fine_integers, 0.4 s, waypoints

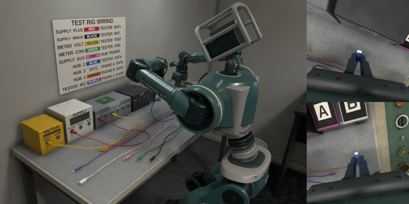R 430 -283 91, 18 1 -98, 0 -100 -1, 11. L 464 -79 85, 17 2 -98, 15 -99 0, 15. Base. Camera -304 1012 611, 53 -76 -38, -81 -59 4
43035,-28269,9127,-31233,-36,-2830,1137,46416,-7879,8476,-31125,-2310,-2761,1487,0,0,0

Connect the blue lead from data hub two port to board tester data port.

43035,-28264,9134,-31226,-38,-2830,1,48968,-10032,6210,-31342,-5,-2939,29,-15,-21,-4
